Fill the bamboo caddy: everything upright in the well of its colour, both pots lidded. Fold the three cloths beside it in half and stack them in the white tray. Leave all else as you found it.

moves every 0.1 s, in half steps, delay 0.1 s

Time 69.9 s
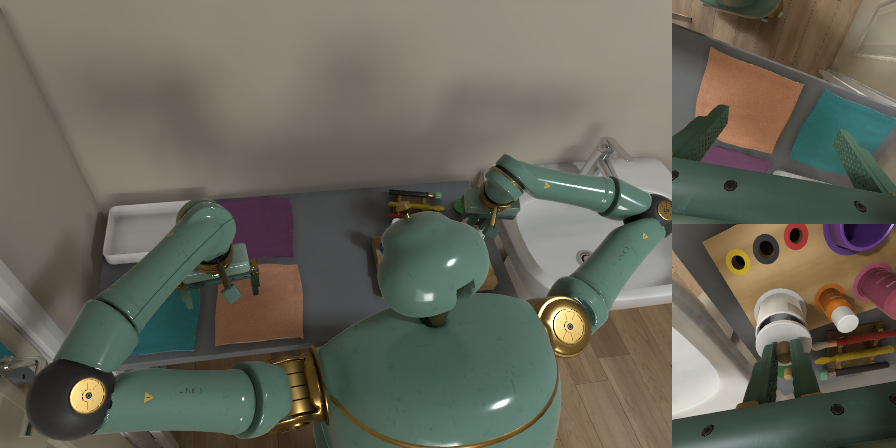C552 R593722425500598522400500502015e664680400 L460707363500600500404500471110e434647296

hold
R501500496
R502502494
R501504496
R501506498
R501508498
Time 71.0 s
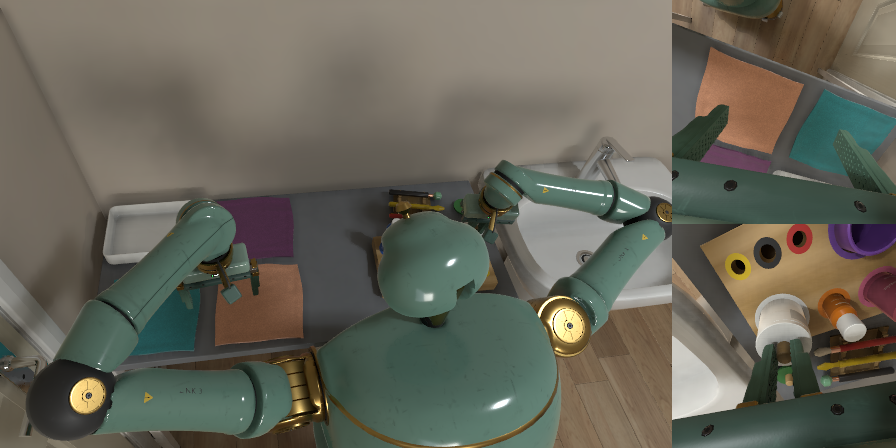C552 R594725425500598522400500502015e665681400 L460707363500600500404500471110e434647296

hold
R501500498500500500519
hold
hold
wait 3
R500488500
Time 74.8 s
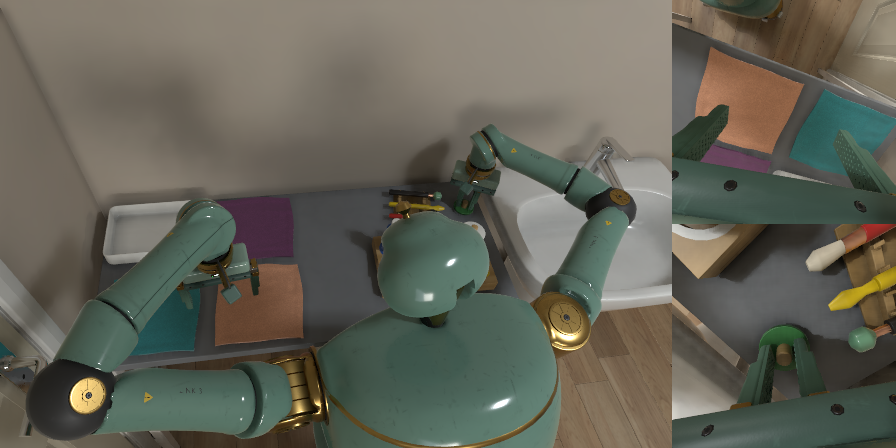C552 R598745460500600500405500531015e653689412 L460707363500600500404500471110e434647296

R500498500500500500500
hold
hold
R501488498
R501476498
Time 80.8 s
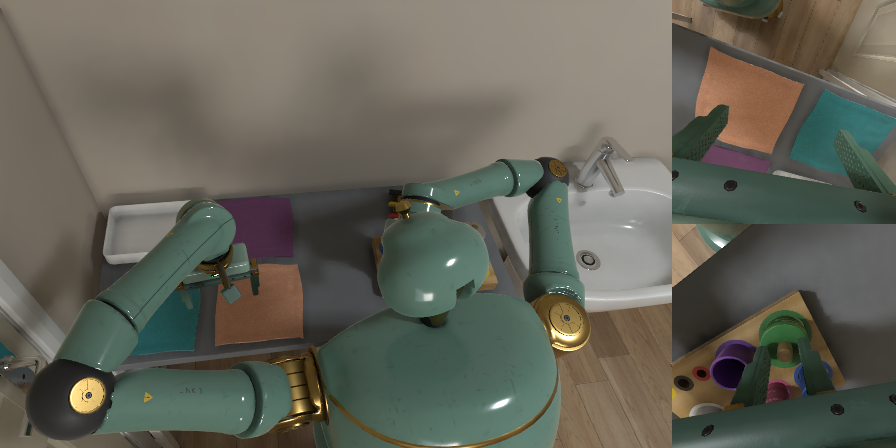C552 R550730400500600500401500517030e619681424 L460707363500600500404500471110e434647296

R500452500
R500444500
R500440500
R501442498
R500450500
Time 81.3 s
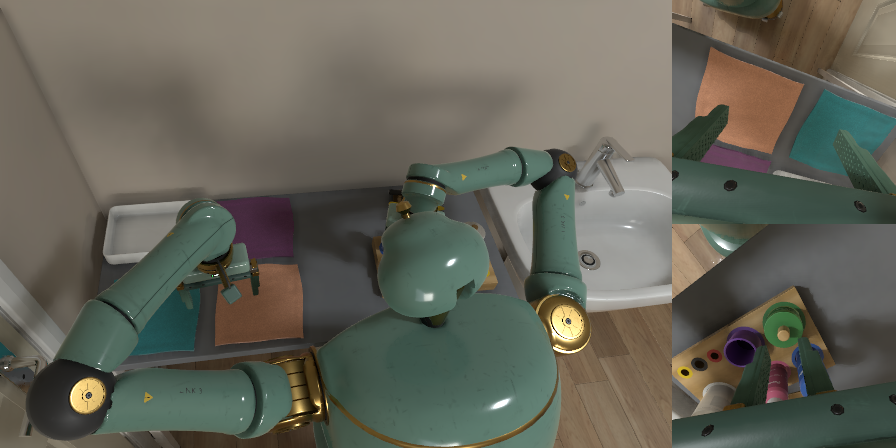C552 R550717400500600500401500517030e619673422 L460707363500600500404500471110e434647296

R500460500
R500472500
R500480500
R500488500
hold
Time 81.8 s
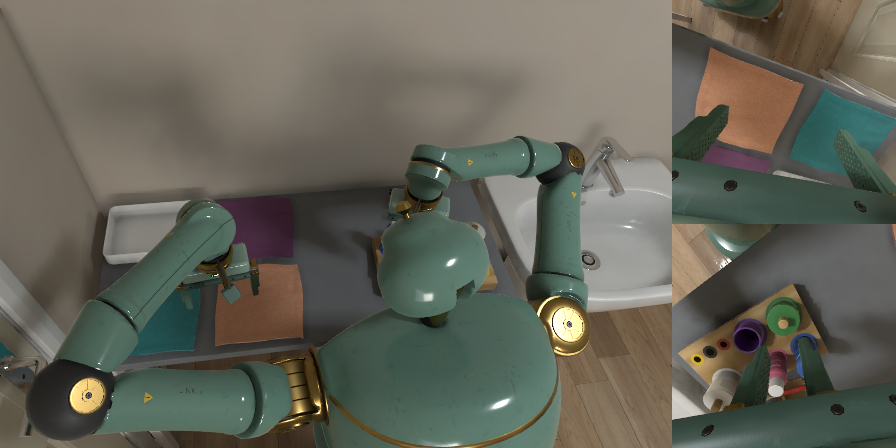C552 R550708400500600500401500517030e619667420 L460707363500600500404500471110e434647296

hold
hold
B498498497
B493490487
B485480473
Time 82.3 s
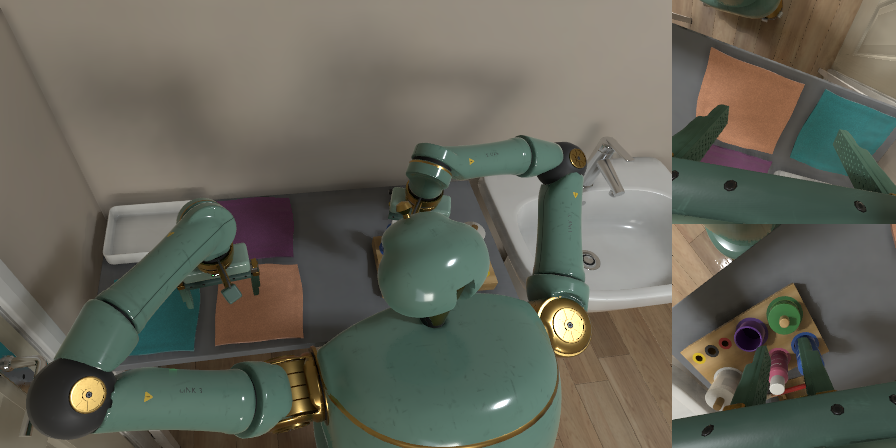C552 R551707400500600500402500517030e619666420 L460707364501600500404501472110e434647296

R510498497 B477471461
B472465453
B469463449
B469463449
B473466453
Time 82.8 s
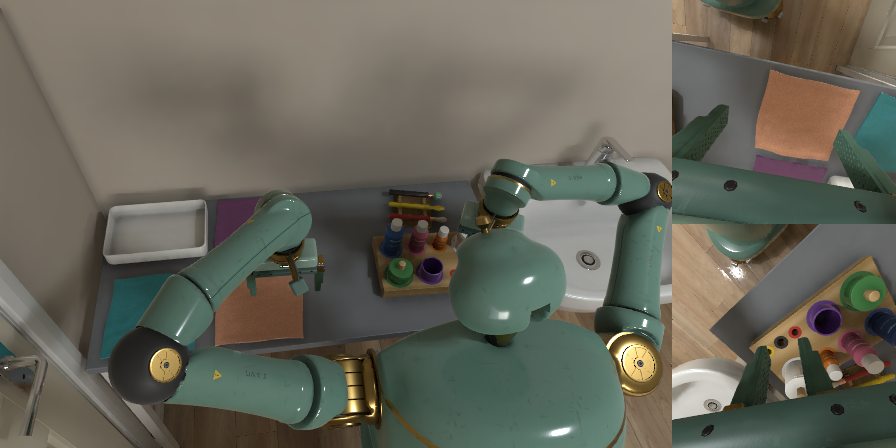C552 R588707391500600500406500533030e654666401 L492707369500600500401500488110e453647306

B478472462
B485481475
B493491489
hold
hold
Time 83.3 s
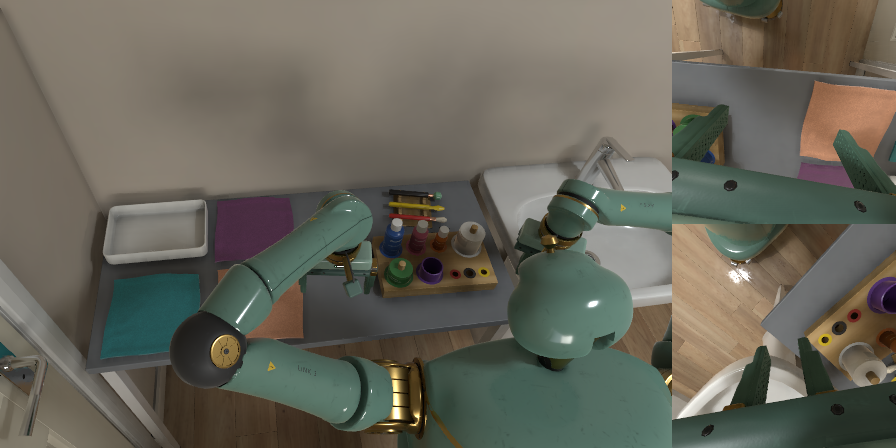C552 R609706382500600500409500542030e680666383 L512707370500600500400500498110e469647312

hold
hold
hold
hold
R496500505499504502500
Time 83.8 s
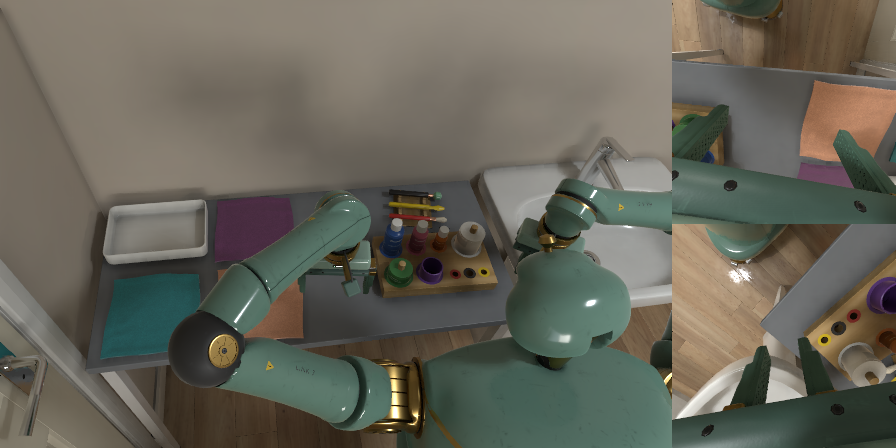C552 R609707382500600500409500542030e680666383 L512707370500600500400500498110e469647312

R490500513497508503500
R482500523493514506500
R476502529493518508500
R470502538489522511500
R466502542488526513500
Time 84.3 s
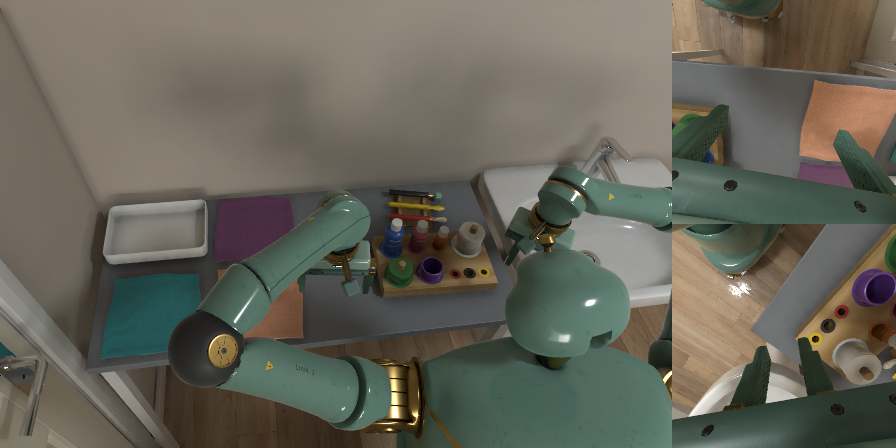C552 R604707388495600495415498552030e678668385 L512707370500600500400500497110e469647312

R464502548488528513500
R461502549488528513500
R461502549486530514500
R461502549486530514500
R463500550488530513500
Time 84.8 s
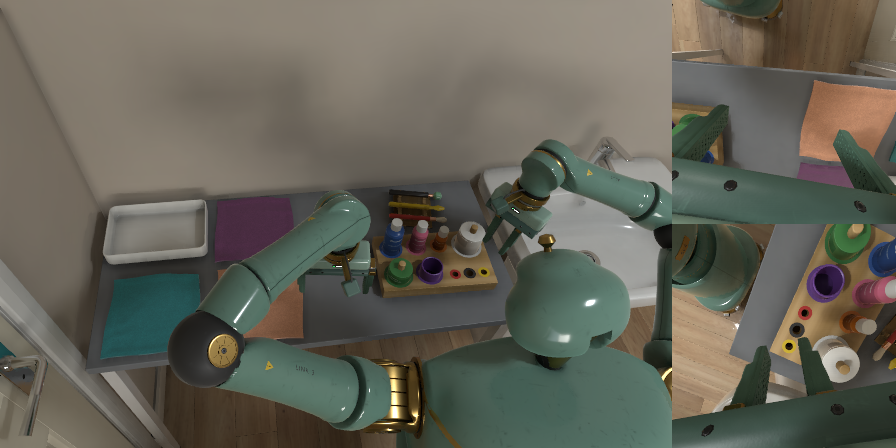C552 R594707401481597485432498573030e672674389 L512707370500600500400500497110e469647311

R460500551488530513500
R460500551488530514500
R460502551488530514500
R460500551488530514500
R460500551488530513500
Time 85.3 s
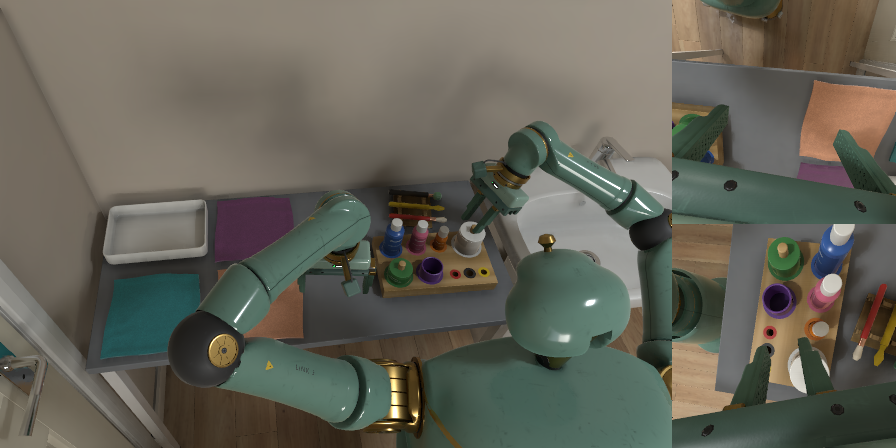C552 R584708415465591480454501589030e665680392 L512707370500600500400500497110e469647311

R460498553488530513500
R460500553488530514500
R461500554488530514500
R462500552490530515500
R460504551490528513500
